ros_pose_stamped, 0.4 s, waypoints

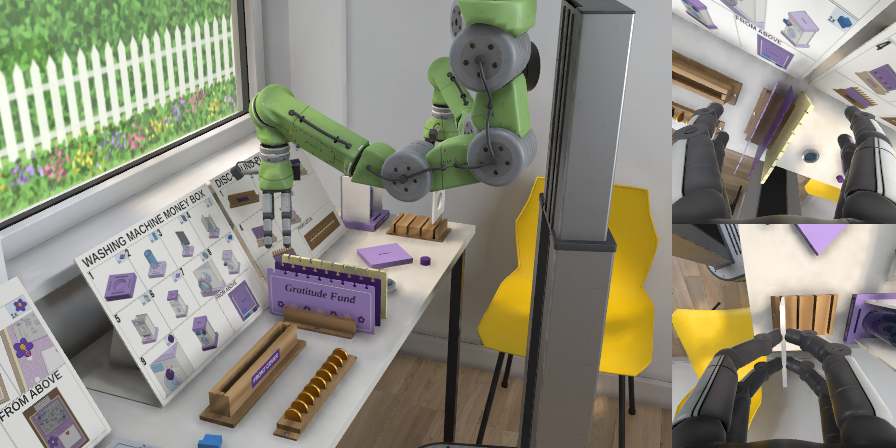R 156 -407 175, 2 0 -100, 96 -27 2, 0, tips 18 -7 146, 18 7 146, -18 7 145, -18 -7 146. L 483 61 201, 0 0 -100, 18 -98 0, 126, tips 18 74 147, 18 -74 147, -18 -74 147, -18 74 147. Base. Camera 157 1512 812, 13 -92 -38, -99 -14 -1
right_pose: {position: {x: 0.1560, y: -0.4073, z: 0.1746}, orientation: {x: 0.796, y: 0.606, z: 0.007, w: 0.008}}
right_gripper: {position: 0.0000}
right_thumb: {thumb_x: 0.0180, thumb_y: -0.0071, thumb_z: 0.1457}
right_index: {index_x: 0.0184, index_y: 0.0067, index_z: 0.1461}
right_middle: {middle_x: -0.0184, middle_y: 0.0068, middle_z: 0.1455}
right_ring: {ring_x: -0.0184, ring_y: -0.0071, ring_z: 0.1455}
left_pose: {position: {x: 0.4834, y: 0.0614, z: 0.2013}, orientation: {x: 0.996, y: 0.089, z: -0.001, w: 0.001}}
left_gripper: {position: 0.1261}
left_thumb: {thumb_x: 0.0184, thumb_y: 0.0740, thumb_z: 0.1466}
left_index: {index_x: 0.0184, index_y: -0.0741, index_z: 0.1465}
left_middle: {middle_x: -0.0184, middle_y: -0.0741, middle_z: 0.1465}
left_ring: {ring_x: -0.0184, ring_y: 0.0741, ring_z: 0.1465}
base: {forward: 0.0000, left: 0.0000, turn_left: 0.000}

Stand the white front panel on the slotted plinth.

right_pose: {position: {x: 0.2141, y: -0.4295, z: 0.1942}, orientation: {x: 0.795, y: 0.606, z: 0.006, w: 0.006}}
right_thumb: {thumb_x: 0.0180, thumb_y: 0.0247, thumb_z: 0.1234}
right_index: {index_x: 0.0184, index_y: -0.0378, index_z: 0.1085}
right_middle: {middle_x: -0.0184, middle_y: -0.0351, middle_z: 0.1118}
right_ring: {ring_x: -0.0184, ring_y: 0.0355, ring_z: 0.1118}
left_pose: {position: {x: 0.4836, y: 0.0611, z: 0.2012}, orientation: {x: 0.996, y: 0.089, z: -0.001, w: 0.000}}
base: {forward: -0.0001, left: 0.0001, turn_left: 0.000}
